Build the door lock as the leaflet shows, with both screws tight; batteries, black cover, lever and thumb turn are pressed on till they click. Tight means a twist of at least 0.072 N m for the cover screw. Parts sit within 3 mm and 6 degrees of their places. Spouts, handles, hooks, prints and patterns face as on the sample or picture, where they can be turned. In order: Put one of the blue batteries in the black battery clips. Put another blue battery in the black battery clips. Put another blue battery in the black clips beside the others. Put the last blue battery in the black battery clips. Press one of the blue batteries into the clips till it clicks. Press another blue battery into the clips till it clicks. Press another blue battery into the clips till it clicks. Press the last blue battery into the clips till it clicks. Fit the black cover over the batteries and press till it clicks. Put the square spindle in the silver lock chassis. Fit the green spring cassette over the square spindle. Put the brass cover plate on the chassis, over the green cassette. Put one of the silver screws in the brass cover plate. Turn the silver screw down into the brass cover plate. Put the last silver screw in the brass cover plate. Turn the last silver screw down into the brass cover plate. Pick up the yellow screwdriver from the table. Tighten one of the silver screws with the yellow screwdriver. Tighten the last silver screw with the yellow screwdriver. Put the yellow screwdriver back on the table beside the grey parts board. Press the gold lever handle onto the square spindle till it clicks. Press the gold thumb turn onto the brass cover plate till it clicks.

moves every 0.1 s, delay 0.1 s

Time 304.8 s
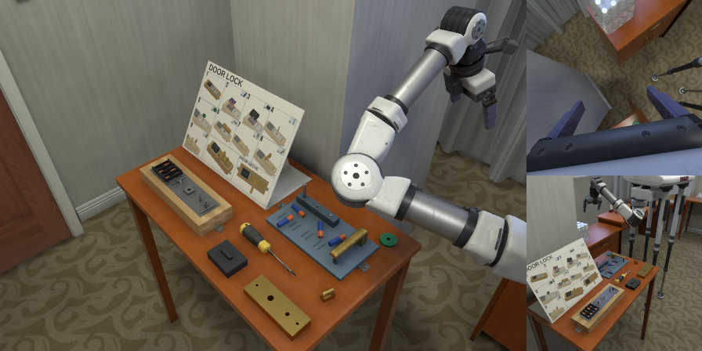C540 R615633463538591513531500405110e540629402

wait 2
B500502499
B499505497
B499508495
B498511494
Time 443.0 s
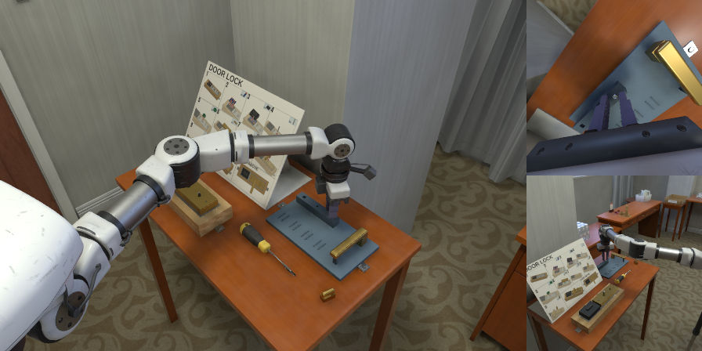C540 R539703451500600500515500401018e451637428

hold
hold
R500500500500500500482
hold
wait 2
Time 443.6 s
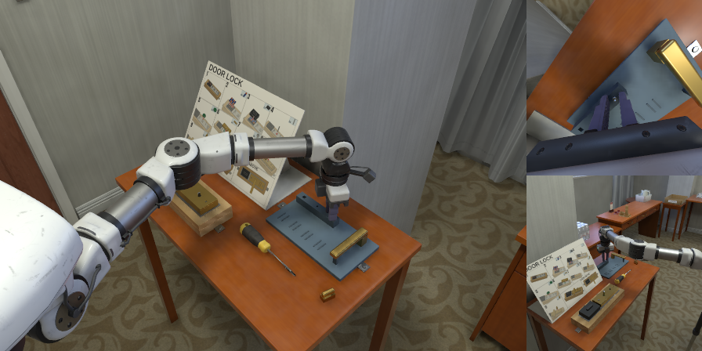C540 R539705451500600500515500401014e451638428

hold
hold
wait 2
R498492500500499500500
R494483500500495500500
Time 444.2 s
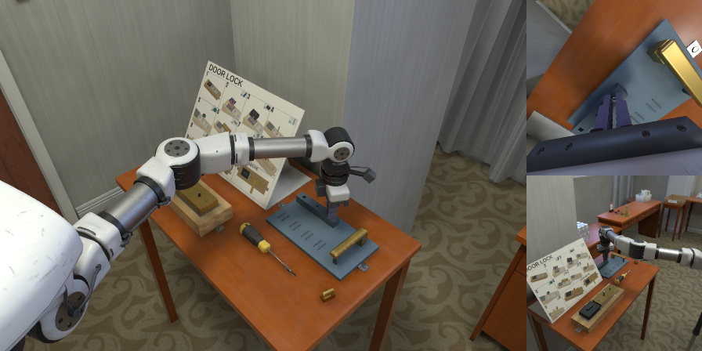C540 R539705451500600500515500401007e451638428

R483479503500483500500
R470480504500471500500
R462483505499463500500
R459485505499460500500
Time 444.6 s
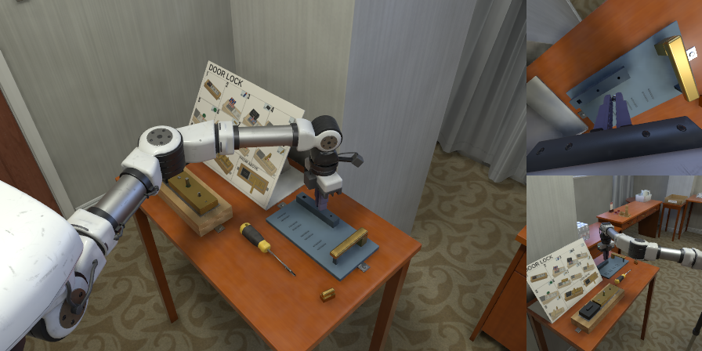C540 R529696452500600501545501411007e443633431

R458487505499459501500e458491511
R458489504499458501500
R458491505500458501500
R458493505500459500500
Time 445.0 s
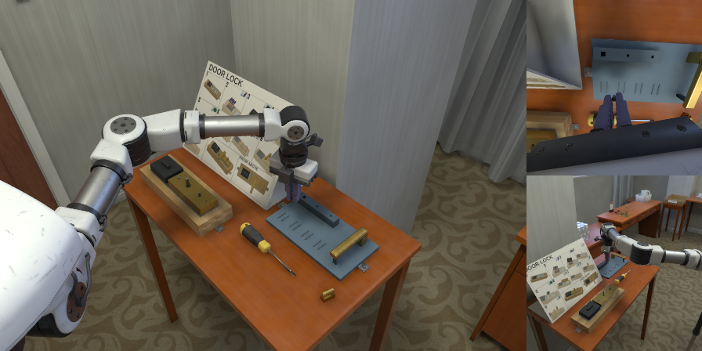C540 R511690454500600500589500454007e424628436

R458494505499459500500
R459495505499458500500
R459496505500458501500
R458497505500458501500
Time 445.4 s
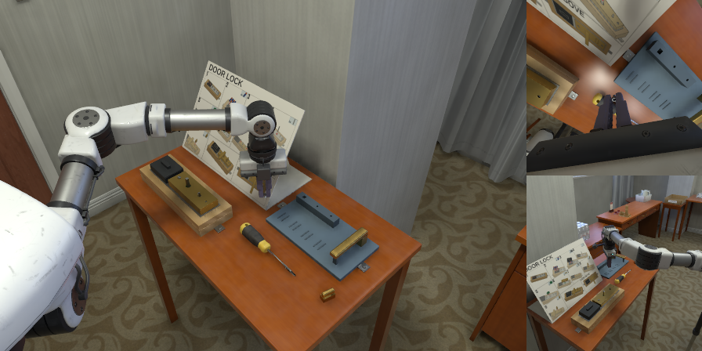C540 R493688456501600500599499514007e406623436

R458498505499459501500
R459500505499459500500
R459502505500458500500
R459504506500459501500e465493489
